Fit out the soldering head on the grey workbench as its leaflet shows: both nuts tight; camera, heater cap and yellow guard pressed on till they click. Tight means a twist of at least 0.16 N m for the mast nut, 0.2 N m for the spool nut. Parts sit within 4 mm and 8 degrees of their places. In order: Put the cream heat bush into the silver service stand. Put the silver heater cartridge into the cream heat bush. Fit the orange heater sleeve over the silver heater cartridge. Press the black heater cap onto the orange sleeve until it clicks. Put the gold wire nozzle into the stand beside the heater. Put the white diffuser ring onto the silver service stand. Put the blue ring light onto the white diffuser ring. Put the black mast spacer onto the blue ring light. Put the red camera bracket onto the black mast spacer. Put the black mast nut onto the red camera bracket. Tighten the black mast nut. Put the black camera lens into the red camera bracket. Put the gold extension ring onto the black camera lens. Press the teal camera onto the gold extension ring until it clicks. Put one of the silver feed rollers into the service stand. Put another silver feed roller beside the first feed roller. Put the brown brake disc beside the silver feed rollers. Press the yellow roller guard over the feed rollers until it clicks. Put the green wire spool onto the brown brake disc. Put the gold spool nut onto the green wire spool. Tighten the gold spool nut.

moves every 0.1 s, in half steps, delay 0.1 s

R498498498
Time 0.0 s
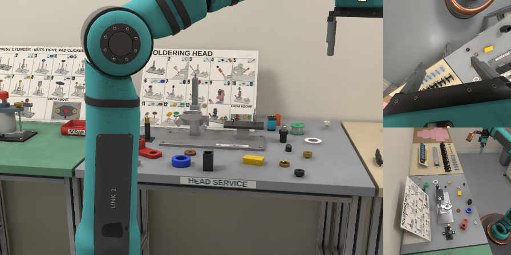C517 R590536495500600500414500551110

R497500507500498500500
R500504518500496500500
R506514544500490500500
R512524571500484500500
R518536598500478500500
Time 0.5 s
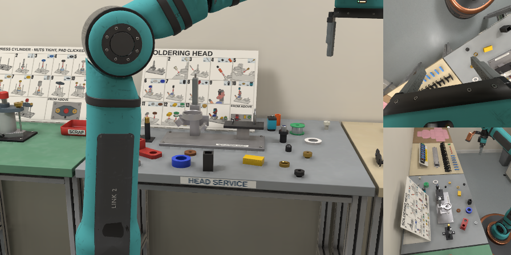C517 R591537498500600500413500549110

R521544620500472500492
R524548632502470500500
R525550638502468500481
R525552640502466500500
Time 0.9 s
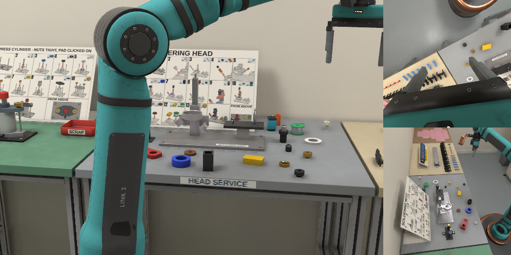C517 R594543514500600499407500538102

R525552640502466500483
R525552640502466500500
R525552640502466500484
R526552642502466500500
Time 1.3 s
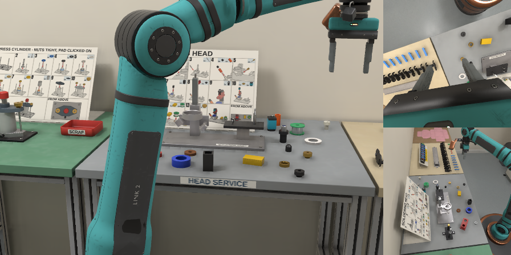C517 R599552538500600500402500518059

R526552642500466500488
R526552642500466500500
R525552640502466500494
R525550640502466500500
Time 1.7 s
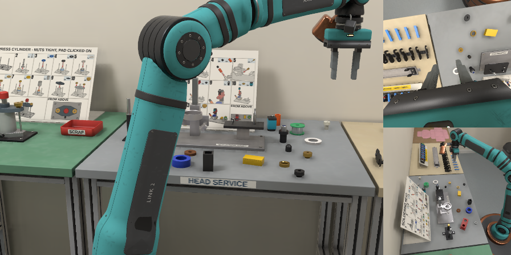C517 R603560558500600499400500502042

R525550640502466500500
R525550640502466500500
R525550640502466500500
R525550640502468500500
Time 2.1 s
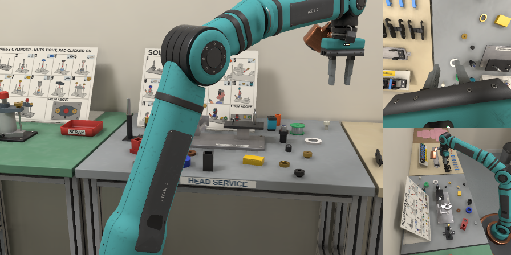C517 R608568579500600500401500484036

R525550640500468500500
R525554640500468500500
R525556640500466500500
R525560638502466500500
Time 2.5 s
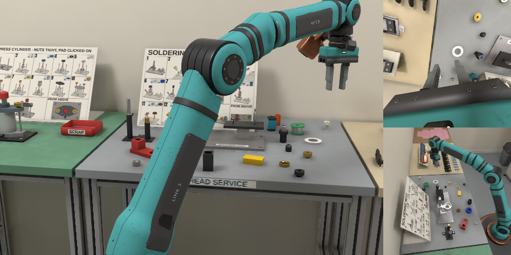C517 R613577604500600500406500465036

R524562634502466500500
R523570630502466500500
R522578624500466500500
R518584607500470500500
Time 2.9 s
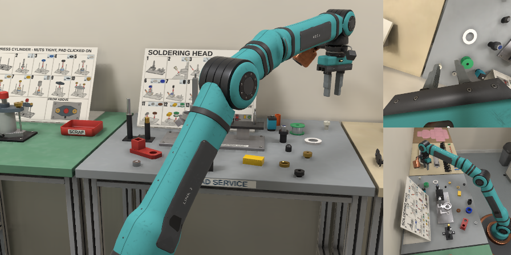C517 R617587624500600500414500448036

R513584585500474498500
R507572556
R501554533502490500500
R499536515
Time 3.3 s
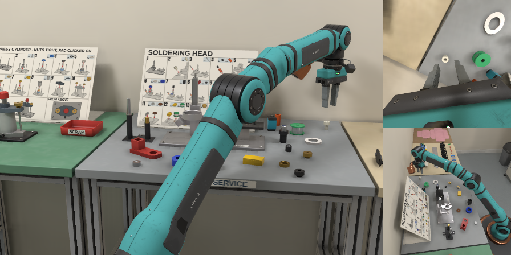C517 R620599637500600500421500438036

hold
hold
hold
hold
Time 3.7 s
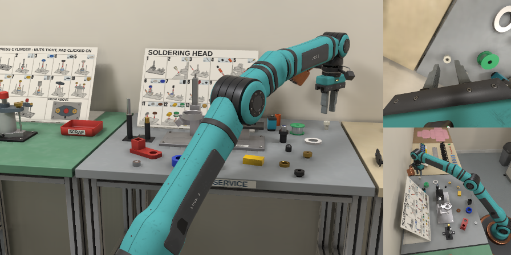C517 R620604639500600500423500437036

hold
R496496499
R494494499
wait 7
R498510498500498498500
R500524498
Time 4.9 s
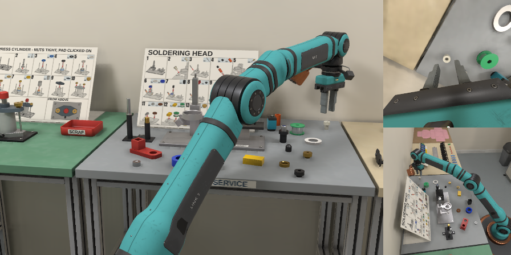C517 R620603639500600500423500437036

R500542498
R500554500498500498500
R498550500
R498540500
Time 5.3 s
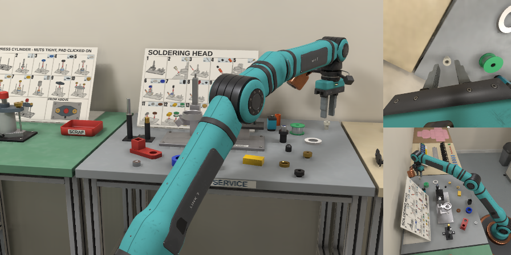C517 R620610639500600500423500436036

R496522499500500500500
hold
R498500498
R498498498500500500464
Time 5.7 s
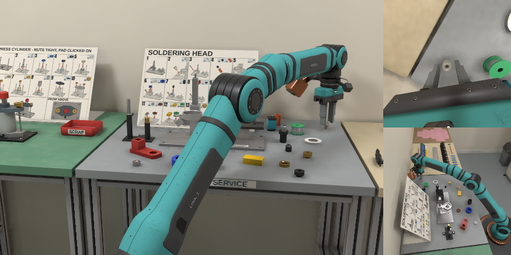C517 R620614639500600499423500436036

hold
hold
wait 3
R498484498
R496466499500496498500
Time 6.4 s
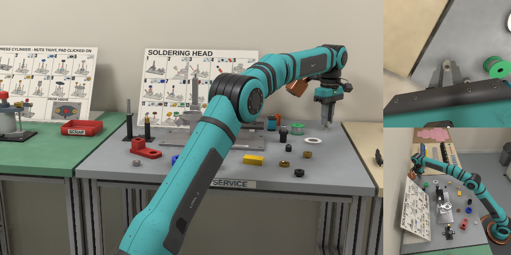C517 R620614639500600499423500436020

R484436491501490496500
R467408483500482492500
R442390468497474488500
R418386457497470486500
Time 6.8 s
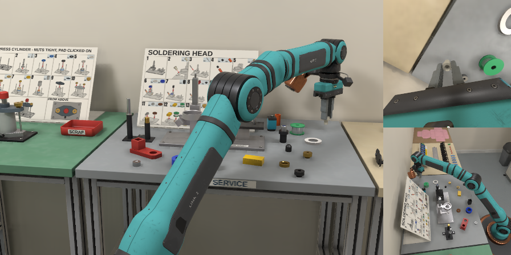C517 R618607638502600499426501433020

R400394447495468487500
R386404442495468487500
R378416440493466487500
R373424438493466487500
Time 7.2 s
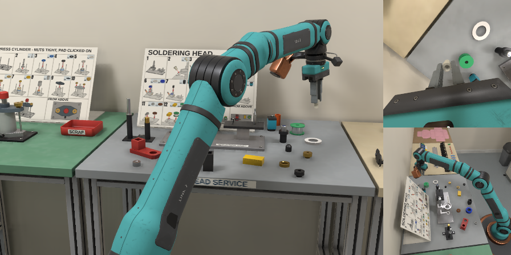C517 R603589630510599498440505420020

R369432437493464485500
R367438436493464485500
R365442438491464486500
R361448439491464486500
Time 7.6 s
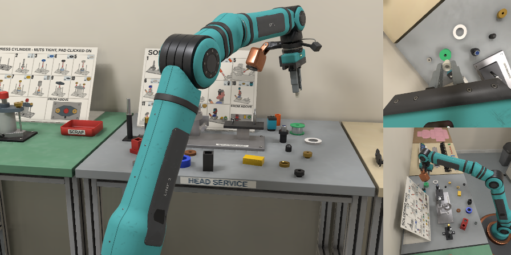C517 R583579620519598497456506410020

R360454443488464484500
R356460444488464484500
R355464447486464485500
R354468451484464485500
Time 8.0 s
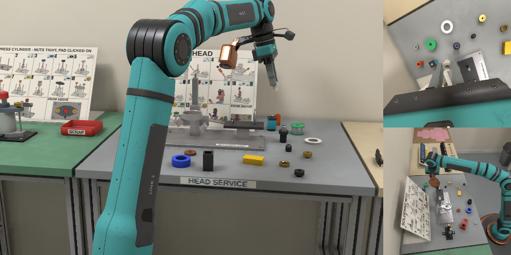C517 R562573612528596496475503403020

R353472455484464485500
R350478460484464483500
R348484465482464484500
R347488469482466484500
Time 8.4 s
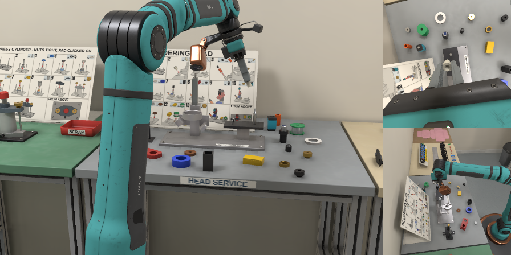C517 R542569606536593494492497400020

R347496477480466484500
R346502481480468484500
R345510488480468484500
R347518494480468484500
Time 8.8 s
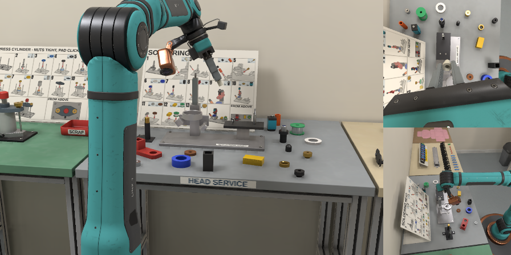C517 R515568602547588493512485402020

R352534497478468484500
R359550501476468483500
R375572502474468483500
R396590503474470485500
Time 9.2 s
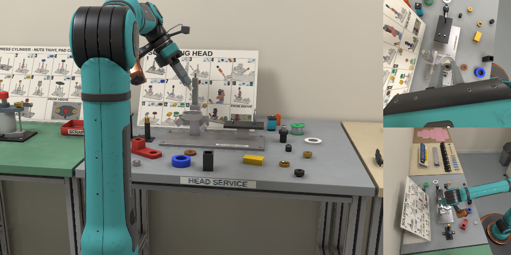C517 R493574602557582492526472408020

R434598500479474488500
R471596498484482491500
R501574494
R515552493496494499500
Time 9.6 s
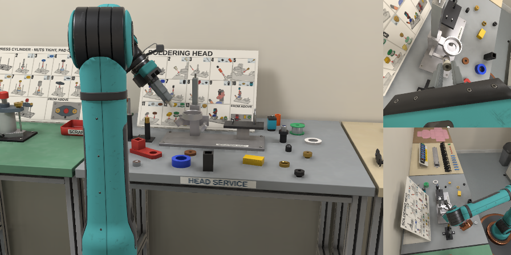C517 R482587603563577491535461415020

hold
hold
R503502497500500500500
hold
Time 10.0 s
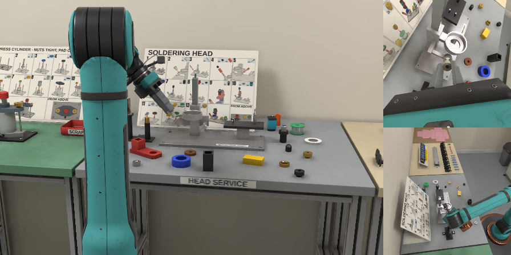C517 R484594602564576491537459417020

hold
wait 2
R503498495
R505498495
hold
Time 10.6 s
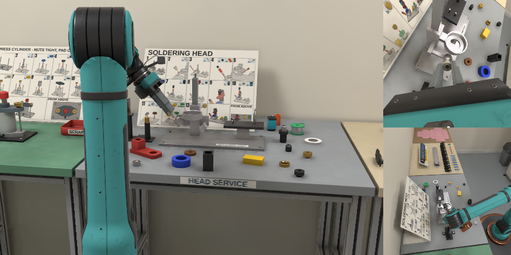C517 R484594602564576490537459417020

hold
hold
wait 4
R502500498502498498500
R505504497503496495500
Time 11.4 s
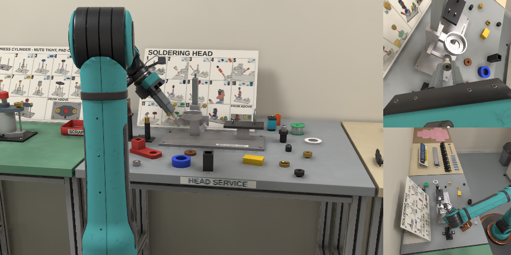C517 R485594602564576490537459417020

R509508496
R513512493
R517518494
R519522494
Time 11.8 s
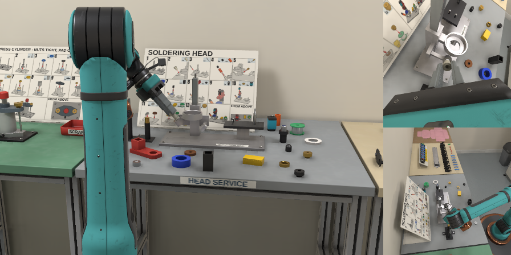C517 R486596601566575492537459417020

R520520496
R515514495
R509508496
hold
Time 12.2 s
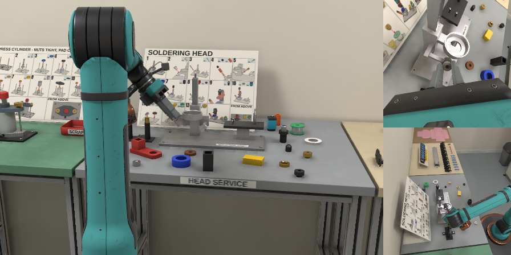C517 R489599601566575492537459417020

hold
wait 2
R502498498500500500510
R502498498500500500509
hold
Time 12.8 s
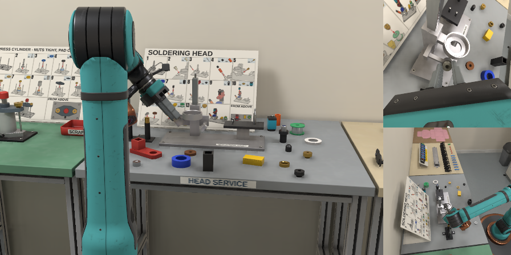C517 R489599601566575492537459417029

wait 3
R494488499
R484478500500500502500
R467460501498496511500
R453448502494490520497
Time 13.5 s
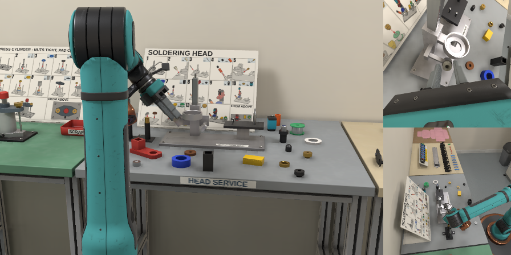C517 R488598601566575492537459417029

R445438500493484530500
R440436497490480537500
R439436495491478543500
R438436496492476545500
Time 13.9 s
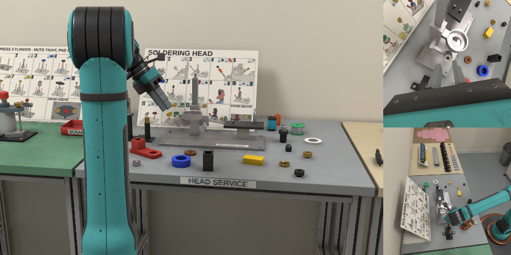C517 R479589602554584494550462422026

R438438498494474544500
R435440502496472544500
R428444508496472544500
R420448516498472544500
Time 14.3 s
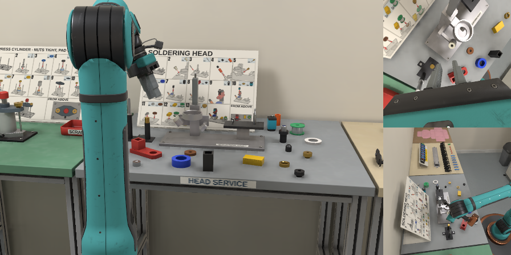C517 R469580602533594496568473432026

R414464526500472543500
R413480532501474541500
R422506534502476536500
R435524531501480531500
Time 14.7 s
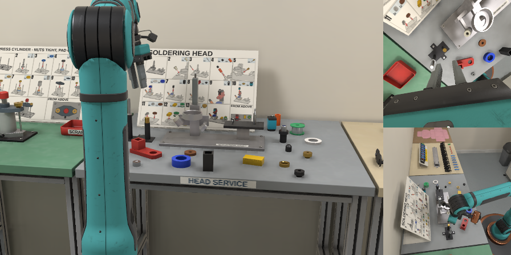C517 R458575605515599499580487441026

R458534522501486520500
R476534512501492512500
R490522502
hold
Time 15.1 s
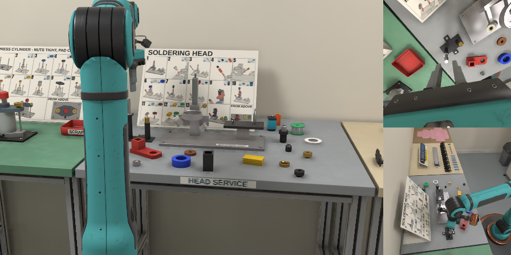C517 R449580610501600499586499449026

hold
R500500498500500502500
hold
hold
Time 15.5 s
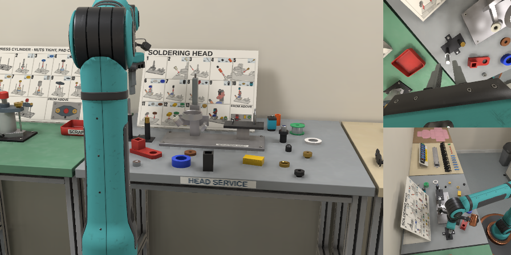C517 R449581610500600500586500449026

hold
R501496496
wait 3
R502506498
R501516496
R503534495
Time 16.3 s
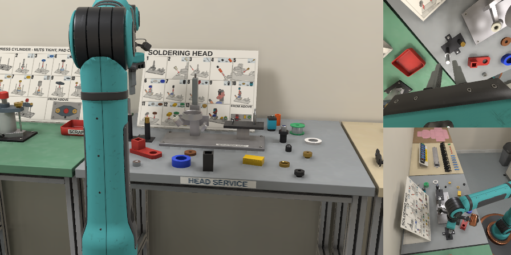C517 R449581610500600500586500449026

R503546495
R503550495
R501548496
R501536496
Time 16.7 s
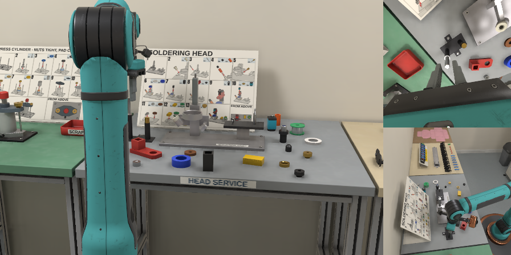C517 R450588609500600500586500449026

R501526496
hold
hold
hold
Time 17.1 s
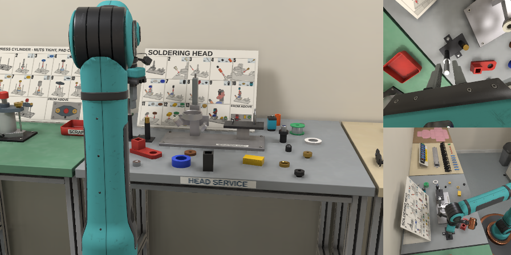C517 R450593609500600500586500449026

R500498498500500500474
hold
hold
hold
